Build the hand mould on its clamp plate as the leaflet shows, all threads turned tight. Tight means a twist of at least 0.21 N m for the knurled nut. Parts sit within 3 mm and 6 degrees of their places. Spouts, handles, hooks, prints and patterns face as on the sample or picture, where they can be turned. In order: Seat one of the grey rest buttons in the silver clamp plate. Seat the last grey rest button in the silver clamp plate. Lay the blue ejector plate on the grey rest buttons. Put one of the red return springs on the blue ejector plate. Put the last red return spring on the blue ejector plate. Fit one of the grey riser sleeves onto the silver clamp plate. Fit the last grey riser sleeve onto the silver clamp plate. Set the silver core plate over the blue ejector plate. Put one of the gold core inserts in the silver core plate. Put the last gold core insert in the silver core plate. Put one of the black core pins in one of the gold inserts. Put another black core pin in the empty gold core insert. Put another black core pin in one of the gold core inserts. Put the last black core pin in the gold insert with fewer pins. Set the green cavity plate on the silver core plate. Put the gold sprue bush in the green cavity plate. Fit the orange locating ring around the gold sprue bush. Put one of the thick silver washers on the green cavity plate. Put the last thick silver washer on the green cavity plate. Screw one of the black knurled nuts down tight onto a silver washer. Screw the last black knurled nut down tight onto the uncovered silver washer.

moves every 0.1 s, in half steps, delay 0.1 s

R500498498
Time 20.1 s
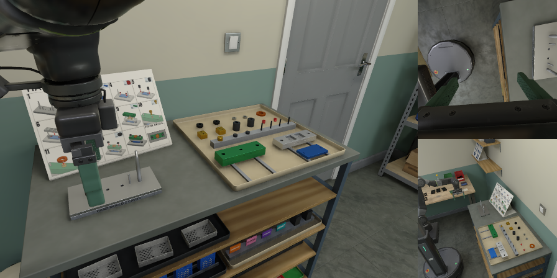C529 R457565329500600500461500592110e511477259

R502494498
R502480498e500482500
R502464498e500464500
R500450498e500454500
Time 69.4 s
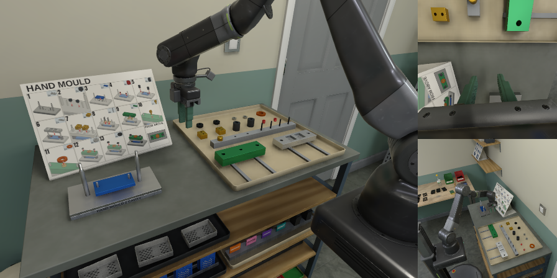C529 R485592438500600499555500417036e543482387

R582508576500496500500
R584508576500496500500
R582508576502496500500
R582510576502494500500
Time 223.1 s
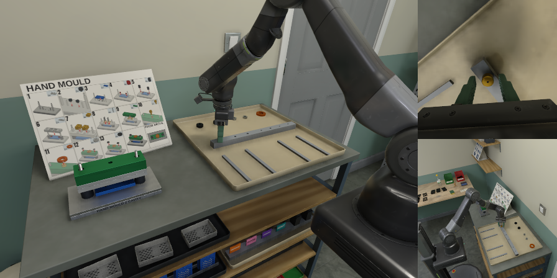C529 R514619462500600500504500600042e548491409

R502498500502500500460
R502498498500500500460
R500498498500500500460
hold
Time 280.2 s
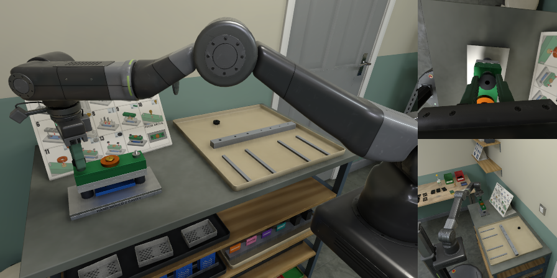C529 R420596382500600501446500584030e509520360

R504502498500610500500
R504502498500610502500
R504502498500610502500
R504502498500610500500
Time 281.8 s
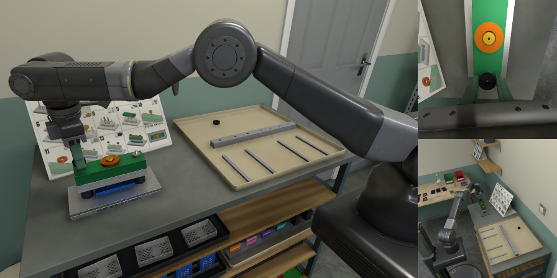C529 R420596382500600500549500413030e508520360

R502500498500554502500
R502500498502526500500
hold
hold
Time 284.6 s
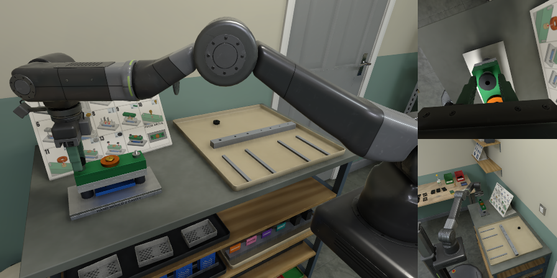C529 R420596382500600500463500593039e509520360

R502498500500386500500
R504498500500386500500
R504498498500388500500
R504498498500388500500
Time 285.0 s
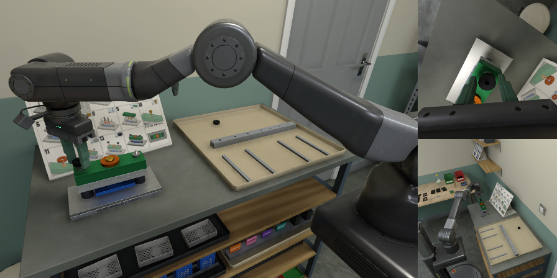C529 R420596382500600501406500535039e508520360

R504498498500386500500
R504496500500386500500
R502498500500388500500
R502498500500388500500
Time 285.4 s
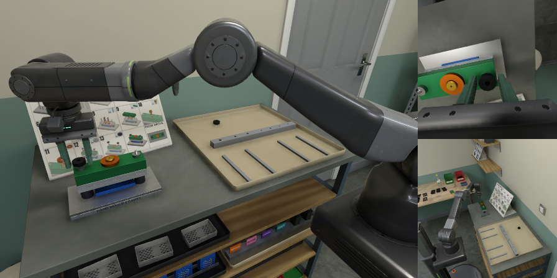C529 R420596382500600501411501455039e508520360

R502498498500392500500
R504496498500416500500
R504498500500446500500
R502498500500474500500
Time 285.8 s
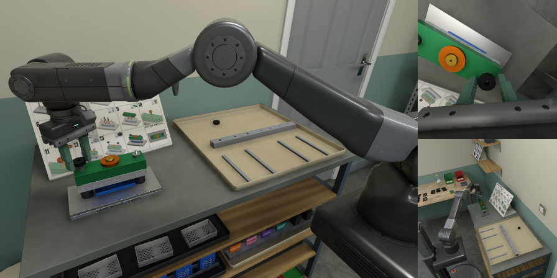C529 R420596382500600501459501409039e508520360

hold
hold
R504498498500500500461
hold
hold
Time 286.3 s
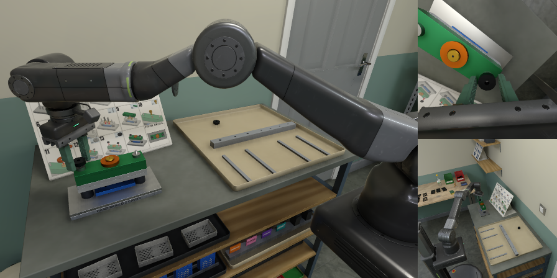C529 R420596382500600501466501406039e508520360

hold
hold
hold
R504498498500504502500
R504498498500526502500
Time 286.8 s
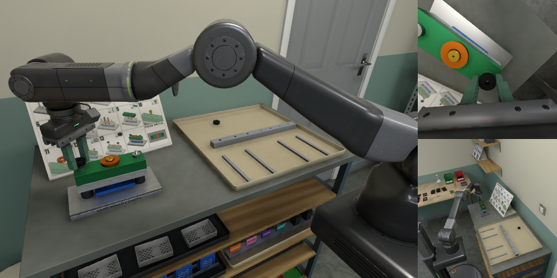C529 R420596382500600501466501406030e508520360

R504498498500552500500
R504498498500580500500
R504498498500602502500
R504498498500612502500
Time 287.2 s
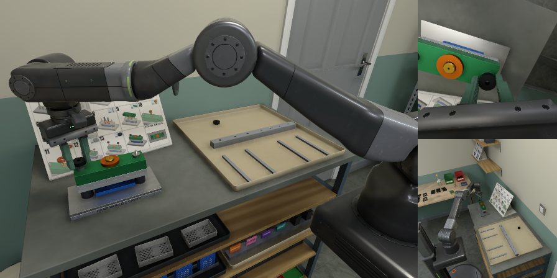C529 R420596382500600501429501430030e508520360

R504498498500614500500
R502498498500614500500
R502498498500614502500
R502498498500614502500
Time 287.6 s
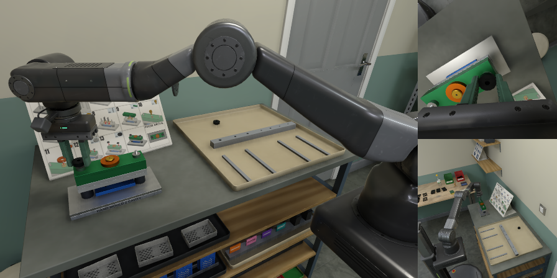C529 R420596382501600501400501505030e508520360

R502498498500614502500
R502498498500614502500
R502498498500614502500
R502498498502612502500
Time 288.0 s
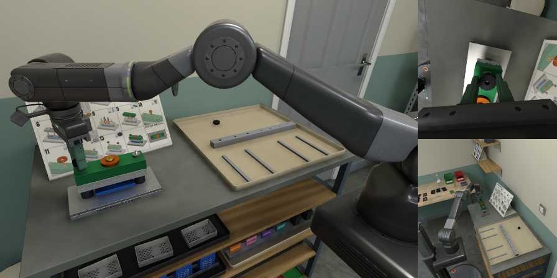C529 R420596382501600500436500577030e508521360

R502498498502612502500
R502498498502614502500
R502498498502614502500
R502498498502614502500
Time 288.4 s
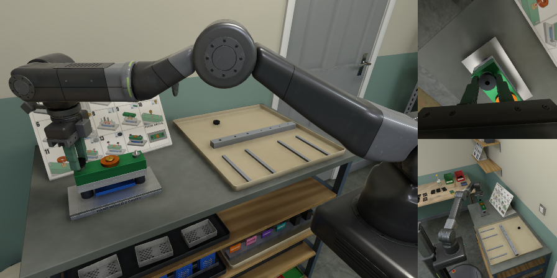C529 R420596382501600500514500599030e508521360

R502498498502612502500
R502498498502612502500
R502498498500614502500
R502498498500614502500
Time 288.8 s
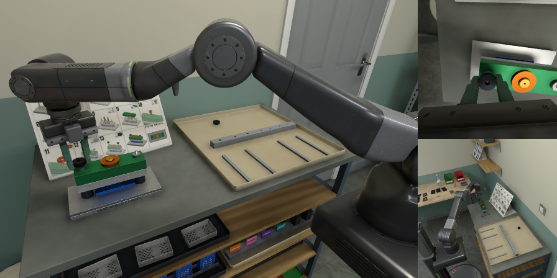C529 R420596382500600501582499557030e508520360

R502498498500614502500
R502498498500612502500
R502498498500612502500
R502498498500614502500
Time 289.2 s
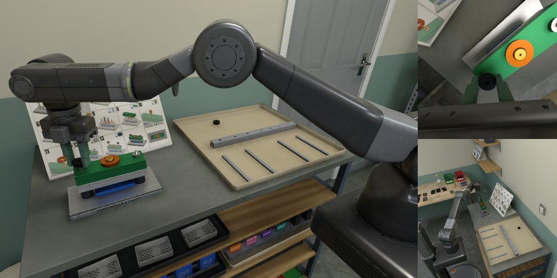C529 R420596382501600501598500478030e508520360

R502498498502614502500
R502498498502614502500
R502498498502608502500
R504498498500584502500
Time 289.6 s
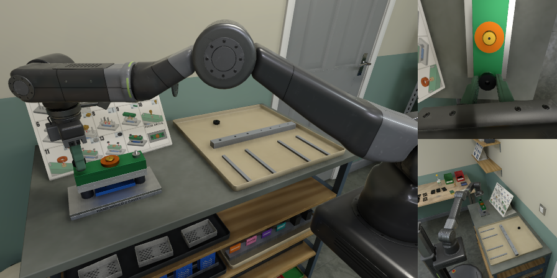C529 R420596382501600500550500413030e508521360

R504498498502554502500
R504498498502526502500
hold
hold
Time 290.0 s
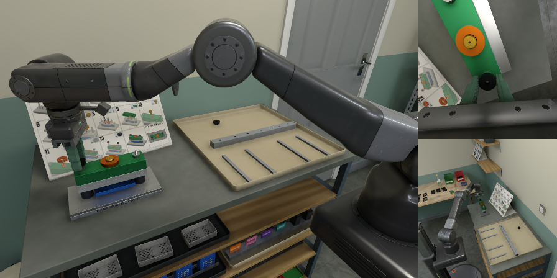C529 R420597382500600501517501402030e508520360

R504498498500500500510
R504498498500500500509
hold
hold
R502496500
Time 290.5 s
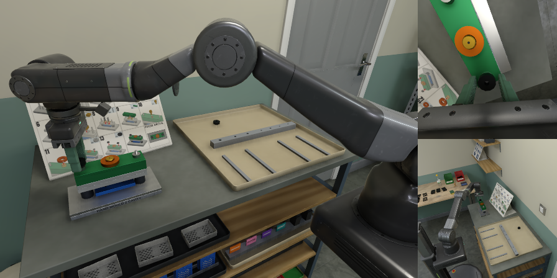C529 R420597382500600501517501401039e508520360

hold
R502498500500494500500
R504498500500474500500
R504498500500448500500
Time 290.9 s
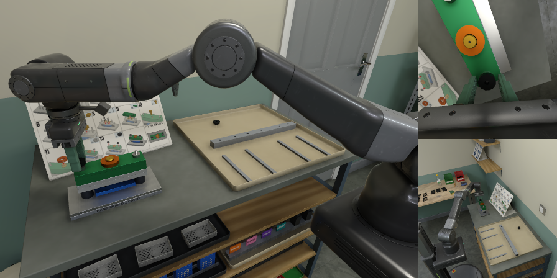C529 R420596382500600501521501402039e508520360

R504498500500420500500
R502498498500398500500
R502496498500390500500
R502496500500388500500
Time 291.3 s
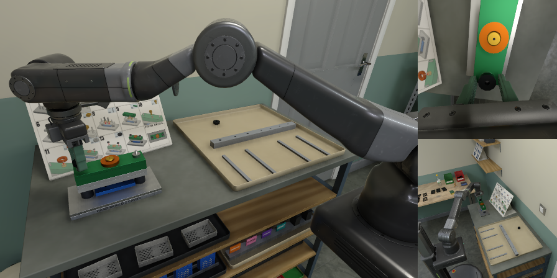C529 R420597382500600501574500433039e508520360

R504498500500386500500
R504498500500386500500
R504498498500386498500
R504498498500388498500
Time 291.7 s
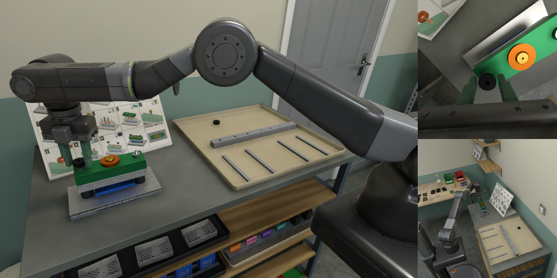C529 R420596382500600501600500509039e509520360

R502498498500388500500
R502496500500386500500
R504496500500386500500
R504498500500388498500
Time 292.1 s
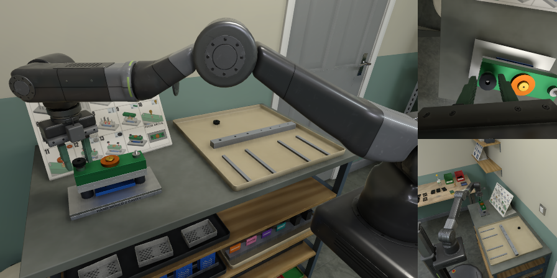C529 R420596382500600501561499579039e508520360

R502498500500388498500
R502498498500386500500
R504498498500386500500
R504498498500388500500
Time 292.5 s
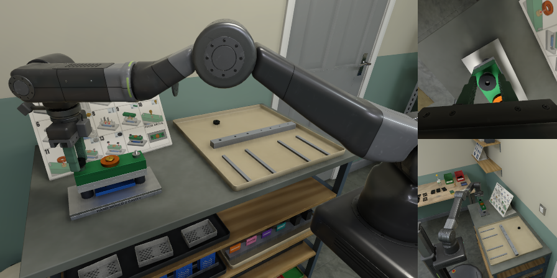C529 R420596382500600501483499598039e508520360

R502498500500388500500
R502498500500386500500
R504498500500386500500
R504498498500388500500
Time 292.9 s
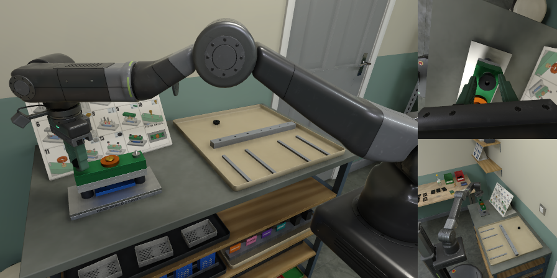C529 R420597382500600501416500554039e508520360

R504496498500388500500
R502496500500386500500
R502498500500386500500
R502498500500388500500
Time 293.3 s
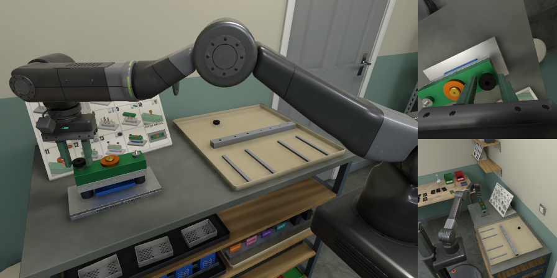C529 R420596382500600500403500474039e509520360

R504498498502388500500
R504498498502392500500
R504498498500416500500
R502496500500446500500
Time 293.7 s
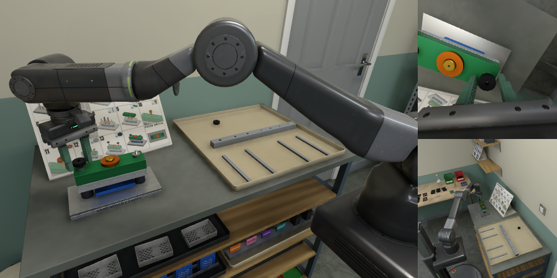C529 R420596382500600501450501413039e509520359

R502498500500474500500
hold
hold
R504496500500500500461
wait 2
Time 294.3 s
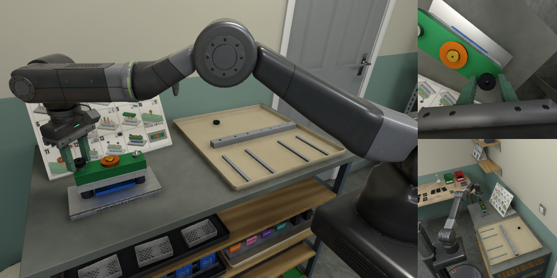C529 R420597382500600501466501406039e508520360

hold
hold
hold
R502498498500504500500
R502498498500526500500
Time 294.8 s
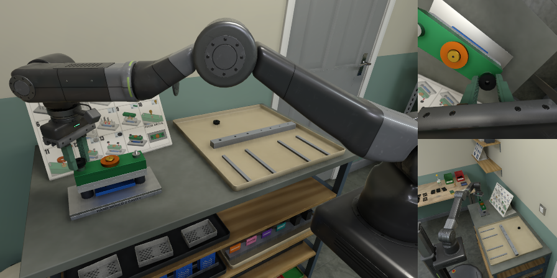C529 R420596382500600501466501406030e508520360

R502498498500552500500
R502498498500580502500
R502498498500602502500
R502498498500612502500
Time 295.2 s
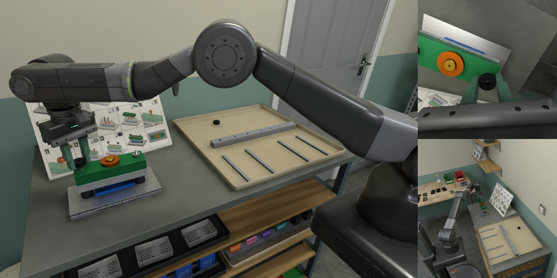C529 R420596382500600501436501423030e508520360

R502498498500612502500
R502498498500612502500
R502498500500614502500
R502498500500614502500
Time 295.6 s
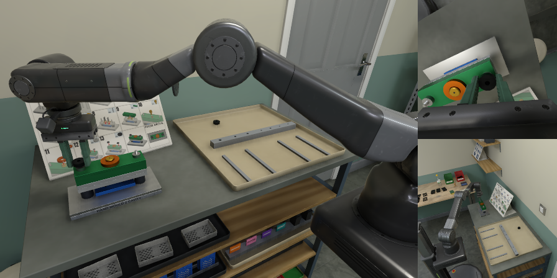C529 R420596382500600501400500494030e508520360

R502498500500614502500
R502498498502614502500
R502498498502612502500
R502498498502612502500
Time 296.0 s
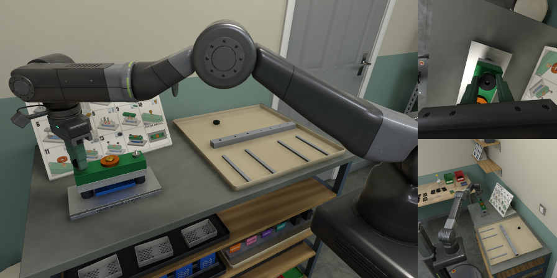C529 R420597382501600500429500570030e508521360

R504498498502614502500
R504498498502614502500
R504498498502614502500
R504498498500612502500
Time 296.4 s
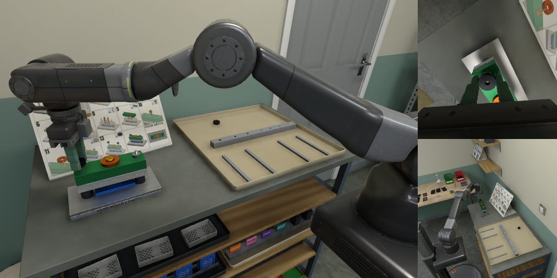C529 R420597382501600500504499600030e508520360

R504498498500612502500
R504498498500614500500
R504498498500614500500
R502498498500614502500
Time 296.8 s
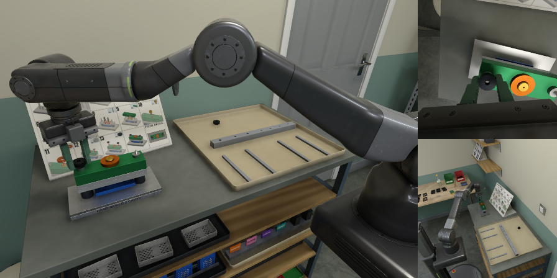C529 R420597382500600501576499565030e508520360

R502498498500612502500
R502498498500612502500
R502498498500614502500
R502498498502614502500
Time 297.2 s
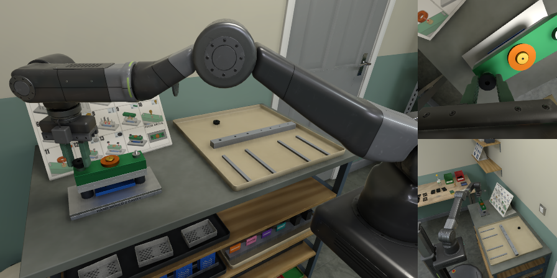C529 R420597382500600500599500488030e508520360

R502498498502614502500
R502498498500614502500
R502498498500608502500
R502498498502582502500
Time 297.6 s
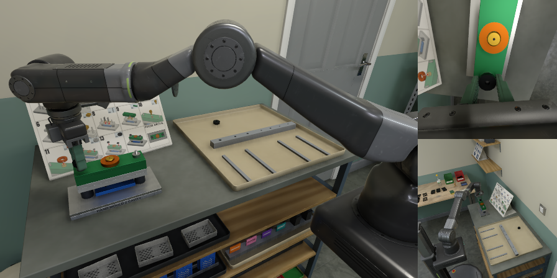C529 R420597382501600500558500418030e508521360

R502498498502554502500
R502498498502526502500
hold
hold
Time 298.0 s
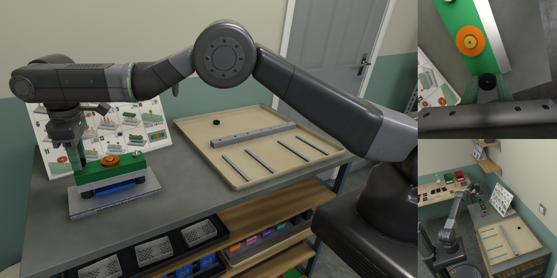C529 R420597382501600500518500402030e508521360

R502498498500500500510
R502498498500500500509
hold
hold
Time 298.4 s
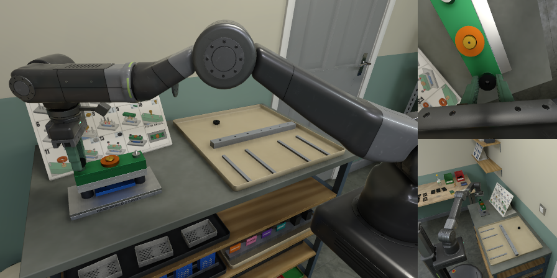C529 R420597382501600500517500401036e508521360

R504498500500494502500
R504498502500474502500
R504496500500448500500
R502496500500420500500
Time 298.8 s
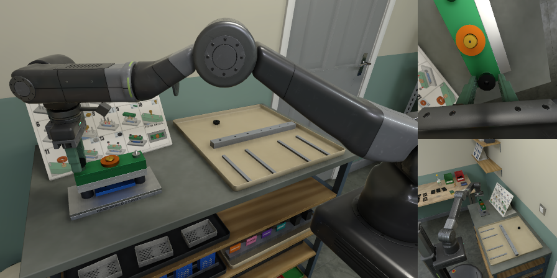C529 R420597382500600500525500403039e508520360

R502498498500398500500
R504498500500390500500
R504498500500388500500
R502496500500386500500
